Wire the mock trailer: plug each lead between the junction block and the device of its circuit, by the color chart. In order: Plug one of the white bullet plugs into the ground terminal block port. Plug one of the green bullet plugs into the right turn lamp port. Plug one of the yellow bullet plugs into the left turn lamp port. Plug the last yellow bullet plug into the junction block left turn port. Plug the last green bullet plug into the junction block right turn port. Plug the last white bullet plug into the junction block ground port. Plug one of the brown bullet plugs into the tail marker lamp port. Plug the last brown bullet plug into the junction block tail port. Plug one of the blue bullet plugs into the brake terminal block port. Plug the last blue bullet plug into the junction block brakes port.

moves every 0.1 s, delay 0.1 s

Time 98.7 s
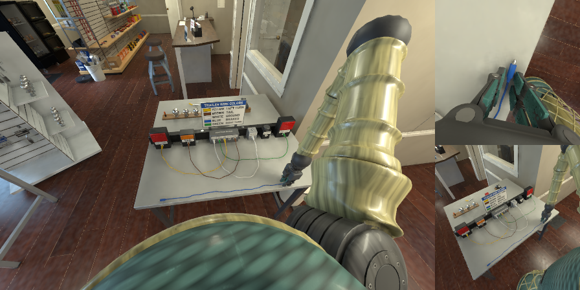C549 R606709359500600500514500401020e606530363

hold
R500500499500499500480
hold
hold
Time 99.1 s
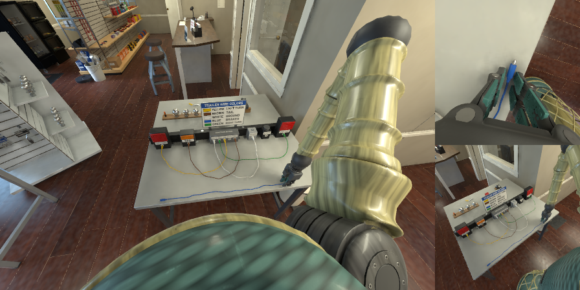C549 R606709359500600500515500401015e606531363

R499499500
hold
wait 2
R500489500500498500500
R500478501500495500500
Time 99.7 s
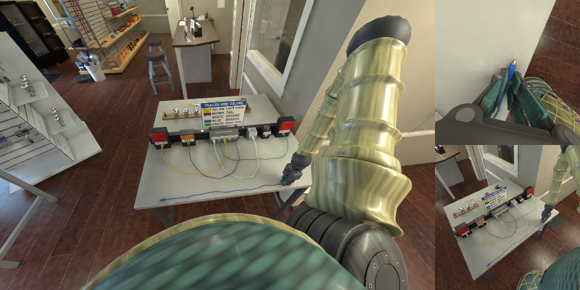C549 R606709359500600500515500401011e606530363

R499470508500488500500
R498468516500481500500
R497476529500477500500
R498488539500476499500
